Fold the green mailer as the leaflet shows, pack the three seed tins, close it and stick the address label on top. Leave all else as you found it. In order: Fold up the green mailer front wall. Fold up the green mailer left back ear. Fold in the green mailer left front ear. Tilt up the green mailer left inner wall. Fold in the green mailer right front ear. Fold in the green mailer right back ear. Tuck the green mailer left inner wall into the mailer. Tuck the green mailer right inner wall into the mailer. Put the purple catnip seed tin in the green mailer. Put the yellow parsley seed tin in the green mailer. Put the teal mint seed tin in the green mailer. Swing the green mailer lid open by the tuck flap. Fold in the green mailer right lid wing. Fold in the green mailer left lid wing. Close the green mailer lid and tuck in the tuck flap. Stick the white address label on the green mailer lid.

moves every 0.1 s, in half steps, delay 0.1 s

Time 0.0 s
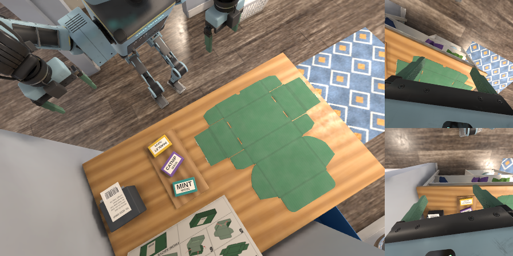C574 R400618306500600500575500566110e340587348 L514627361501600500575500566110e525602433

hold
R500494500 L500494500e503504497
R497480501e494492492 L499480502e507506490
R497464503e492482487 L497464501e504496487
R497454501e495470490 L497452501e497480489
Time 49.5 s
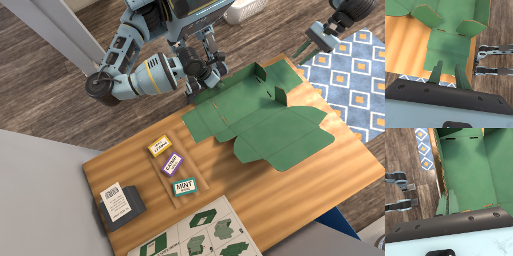C574 R518673341555584501546471416003e413631320 L594662361449580468451504587030e637640454

R497494497507500490500 L526572510503500505500
R496496499507500490500 L508554502e498510506
R498498499 L490530493
L479510487
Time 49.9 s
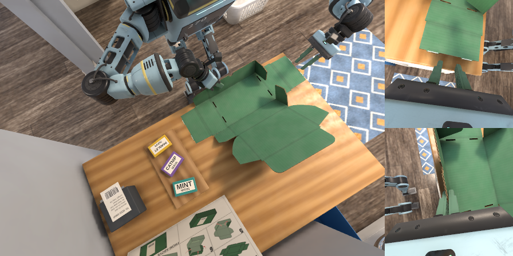C574 R517672341560580504544470415003e409632322 L603678365446579470452500588030e636644459

L475500486
R500502500503502497500 L477496486
L476480488503500497500
L476462488504500493500
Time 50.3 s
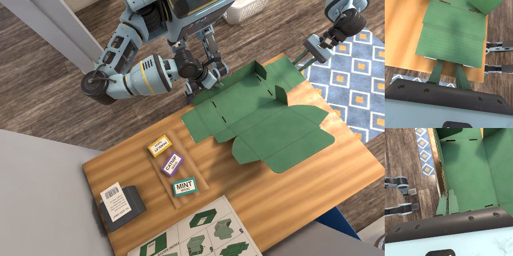C574 R517671341561579504544470415003e409632322 L599679362446579470452500587030e636645456

R502502501503500499500 L473448485505500491500
R506502502500500500500 L468442483506500489500
R507502504497500503500 L462440480506500487500
R507504504496500507500 L455442475509500486500
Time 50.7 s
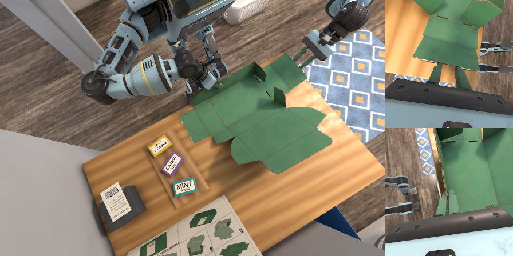C574 R517672341559580504544471415003e409632322 L594669360451583473452500587030e636642448

R508506502495500509500 L448446471509500486500
R506506502495500509500 L441448467509500486500e481458421
R502504501 L434456462509500484500
L434466462507500483500
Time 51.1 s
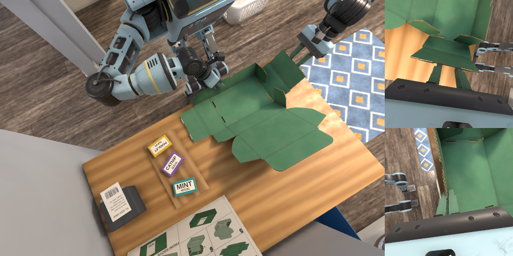C574 R518673342555583501545471416003e414632320 L583657354460589479452499588030e633635433

R500504500 L457482476
L484494499
L488496544496500501500
L473494584492500499505
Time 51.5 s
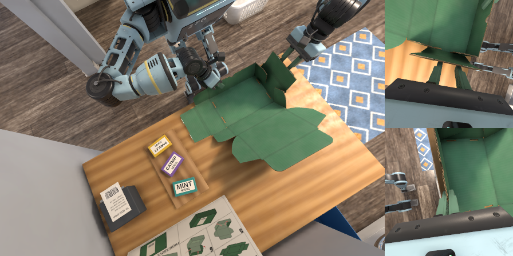C574 R518673342555584501545471416003e414632320 L574653349467593482452500588030e629630422

L456492599486500498500
L442492591482500496504
L423496564480502498500
L409500534480502498504e490490474
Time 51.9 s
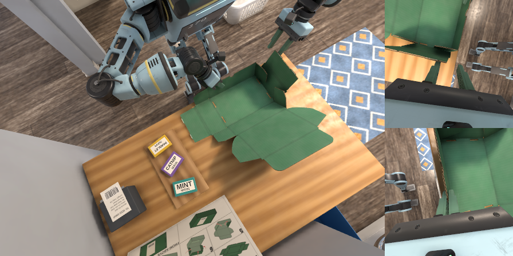C574 R518673342555584500545471416003e414632320 L565651368469591473452510587039e634630433

L407512489480502498500e476492438
L416526452480502496500e463504417
L434550437484502497500e463528425
L452572439488500498500e467544445
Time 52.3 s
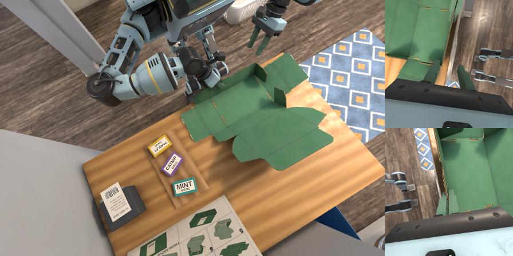C574 R518673342555584500546471416003e414632320 L546654367471587459453524585043e629629422

L477590448494500500500e477556472
L494592458e491560495
L503562476e497538503
Le501516504
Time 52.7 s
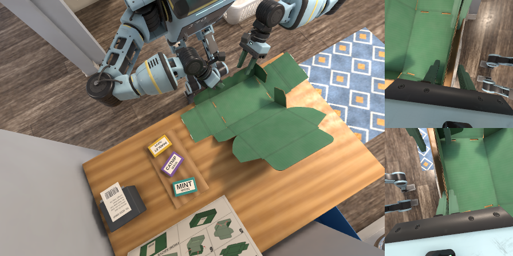C574 R518673342555584500546471416003e414632320 L539671356471585455454529584043e624640414

L503502499
L503500499500500500480
hold
hold
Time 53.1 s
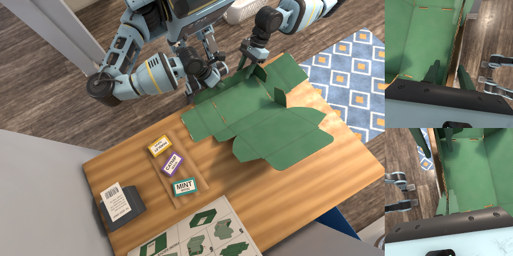C574 R518673342555584500546471416003e414631320 L540673355471584455454529584041e624642415

hold
L500500500500500500476
hold
hold
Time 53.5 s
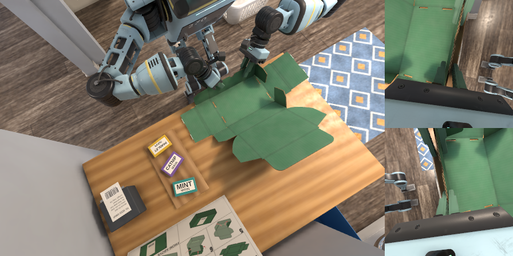C574 R518673342555584500546471416003e414631320 L540673355471584455454529584009e624642415

hold
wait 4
R500500500499500504517
hold
hold
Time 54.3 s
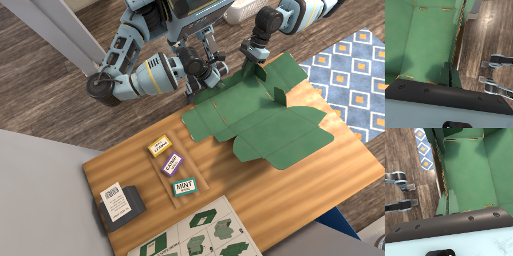C574 R518673342554584501546471416003e415631320 L540673355471584455454529584002e624642415

hold
R490502493501500498510
R474504483504500495500
R450506472506498494500
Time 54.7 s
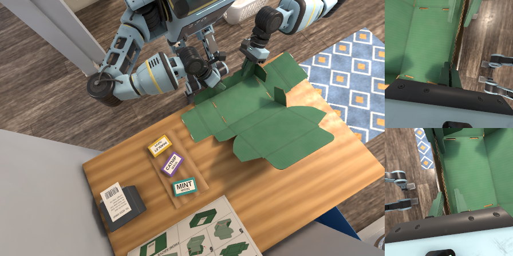C574 R518674342553585500547471416027e414631320 L540673355471584455454529584002e624641415

R429508459509496490500
R417508451512494489500
R414508447512494489500
R432504445511496491500 L500502500
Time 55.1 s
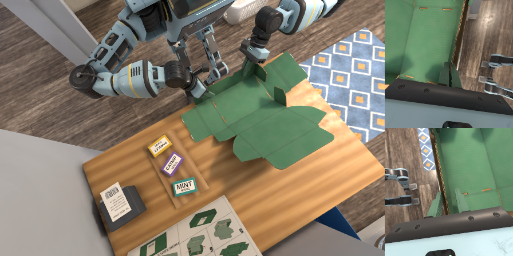C574 R504675333559580507547474416030e394633331 L540673355471584455454529584002e624641415

R462498442508498496500
R497492444506498502500
R524486451505500506500e538498466
R544484461502502507500e552494456
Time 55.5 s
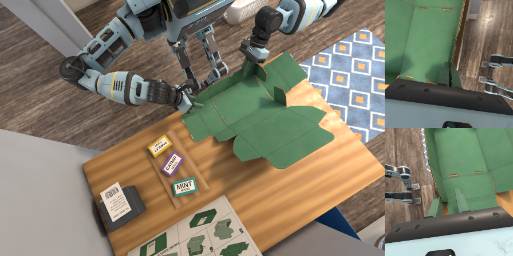C574 R494675321562577514547477415030e387632337 L540673355472584455453529584002e624642415

R557486474501502509500
R562490490501502509500
R566492504502502507500
R561498519503502505500
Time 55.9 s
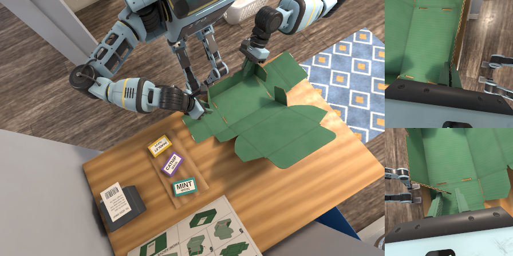C574 R505672315557581515548482414030e400632327 L540673355472584454453529583002e624642415

R552502535505500504500
R541508551505500504500
R527512561506500502500e526500490
R514514555504500501500e512500495
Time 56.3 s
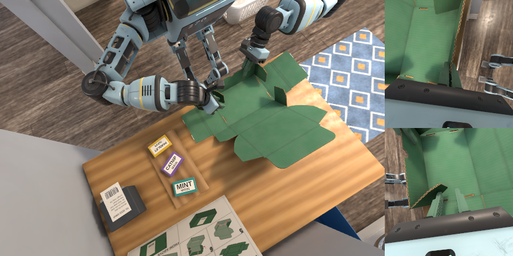C574 R517672322554582517548486413030e411632322 L540673355472584455454529584002e624642415

R504512541504500501500e507500498
R499508523
hold
R497492478506500500500
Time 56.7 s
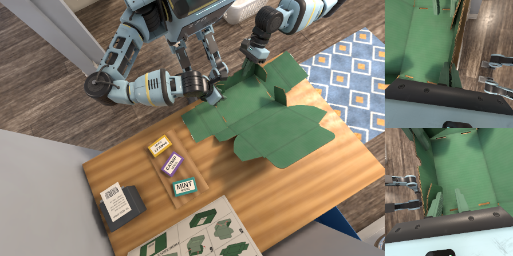C574 R518675331553582519548489413030e412632321 L540673355471584455454529584002e624642415

R493480435516500501500
R482472406525500502500
R466468401527502500500
R460470401527502500508
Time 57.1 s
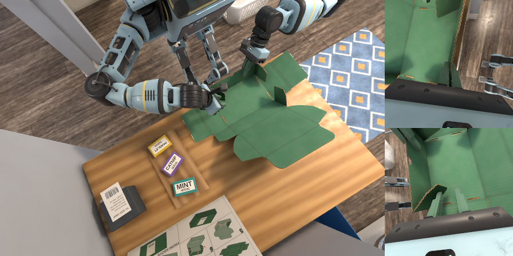C574 R517671320553580528548499412030e412632321 L540673355471584455454529584002e624642415

R461478399527500502500
R466486401525500502519
R473492405523502501500
R480498412520502502508
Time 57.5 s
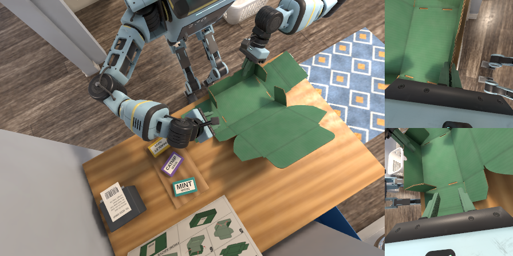C574 R508666298553573543547516413052e416633319 L540673355471584455454529584002e624642415

R495508425518500502500
R509514438514500502500
R520524456512500502500
R533538489
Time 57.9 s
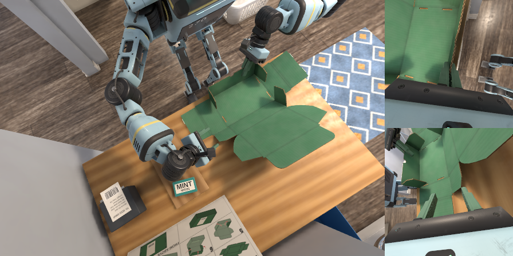C574 R506666282553567552547529416060e432634316 L540673355471584455454529584002e624642415

R540548519e515516500
R535540528
R521526526500502500488
R503514524501502498500
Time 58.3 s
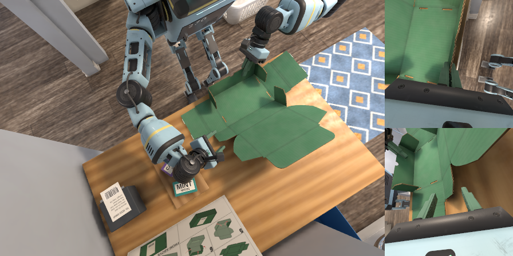C574 R513674283552566554547531417060e438637315 L540673355471585455454529584002e624641415

R490504526501502496485
R485498527504502495500
R483498528502502494494
R482496530497502495500
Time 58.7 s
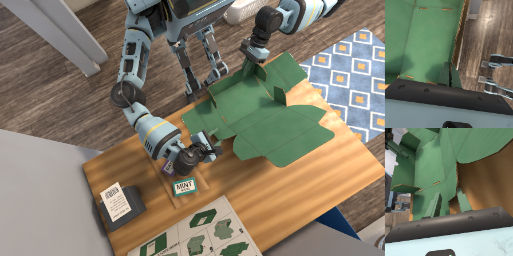C574 R512676289555564554546531417037e430639316 L540673355471584455454529584002e624642415

R483492532491500495500
R486488538482498496500
R492482544477498499500
R504478547475498498500
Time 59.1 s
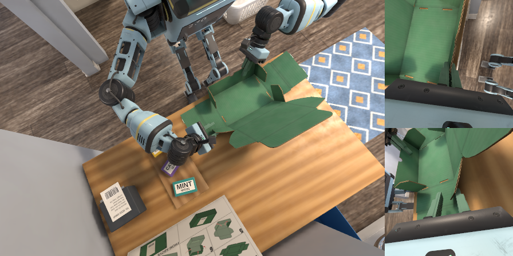C574 R509675296557565549547524415031e419639319 L540673355471584455454529584002e624642415

R521478547475502498500
R538480539475506500500e489478503
R551486531477508501500e506476495
R561496519477510501500
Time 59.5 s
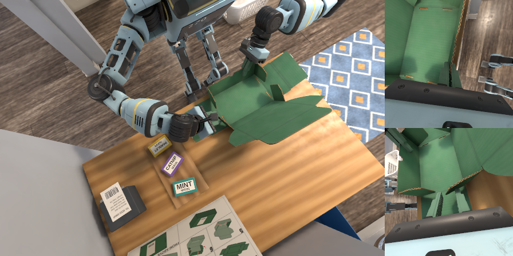C574 R513670305558573535545507411031e412635321 L540673355471584455454529584002e624642415

R568506509480510504500
R570518497487510508500
R565528487493512510500
R552536481494512511500
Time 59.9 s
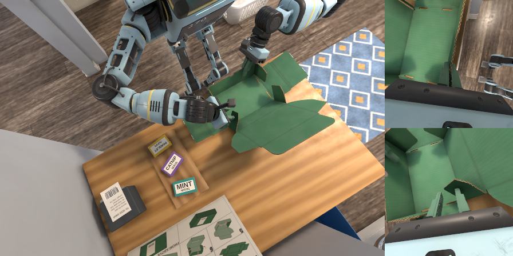C574 R525670308558579521540496408030e421632318 L540673355471584455453529584002e624642415

R538534481496510511500
R519522487
hold
hold
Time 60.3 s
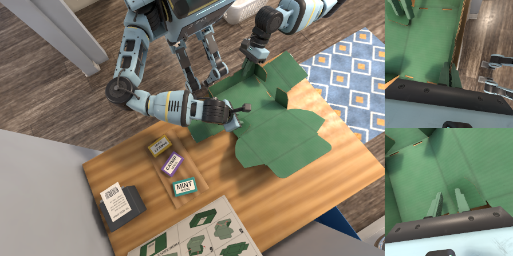C574 R535677304552584514533495406030e431632315 L540673355472584455453529584002e624642415

hold
R481480515
R459460525
R443454515506498489500
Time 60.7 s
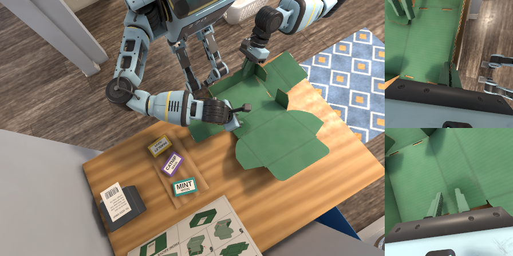C574 R534677304553584514533495406031e430632316 L540673355472584455453529584002e624642415

R439462500511494478517
R437470480520490464500
R441474467525486453540
R459478449528486450534
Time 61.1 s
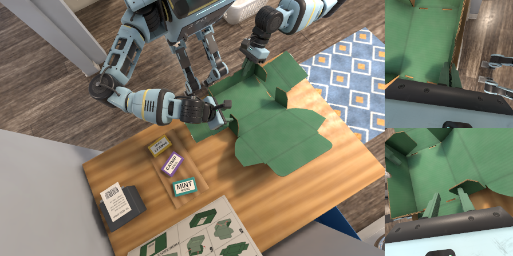C574 R521667306564574522536497407048e414634320 L540673355471584455454529584002e624642415

R487482441527486448540e505548506
R526494458527486448529e540556494
R555504480527488450500e564564489
R565512506520490462500
